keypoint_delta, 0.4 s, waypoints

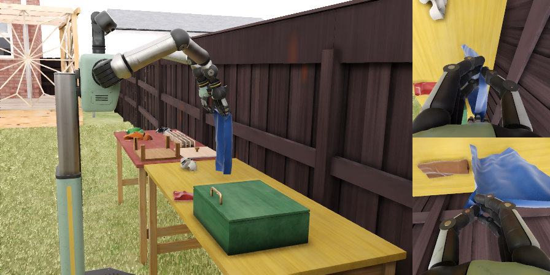R 108 238 2081, 36 92 12, -33 0 94, 0, tips 0 -11 144, 23 -2 145, 0 7 148, -23 -2 145. L 41 241 2258, 35 93 13, 87 -37 32, 0, tips 0 7 146, 23 -3 146, 0 -10 149, -23 1 146. Base. Camera 634, 0 18 98, 100 -1 0

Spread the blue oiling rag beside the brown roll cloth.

R500500500499500504502500495t500506497i500500500m500492497r500500500 L500500500504498502496502499t500489495i500502499m500511496r500502499 B500500500
